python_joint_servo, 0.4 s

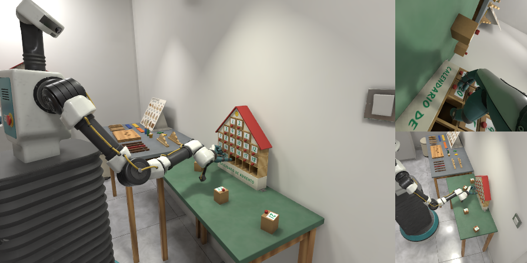R joints 24 27 78 64 -27 -121, 670 -410 93, 87 -43 -26, 44 90 -2, 52, tips 15 13 124, 24 80 125, 6 79 124, -10 40 66, -21 39 59. Torso joints 284. Base. Camera -272 -952 506, 77 59 -24, 61 -79 -2
arm.servo_j([0.414, 0.467, 1.368, 1.124, -0.470, -2.120])
arm.gripper.move(0.052)
arm.move_thumb(0.015, 0.013, 0.124)
arm.move_index(0.024, 0.080, 0.125)
arm.move_middle(0.006, 0.079, 0.124)
arm.move_ring(-0.010, 0.040, 0.066)
arm.move_little(-0.021, 0.039, 0.059)
torso.move(0.284)
base.move(0.000, 0.000, 0.000)

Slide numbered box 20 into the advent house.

arm.servo_j([0.319, 0.475, 1.497, 1.007, -0.465, -1.962])
arm.gripper.move(0.053)
arm.move_thumb(0.015, 0.012, 0.124)
arm.move_middle(0.006, 0.081, 0.126)
arm.move_ring(-0.010, 0.041, 0.066)
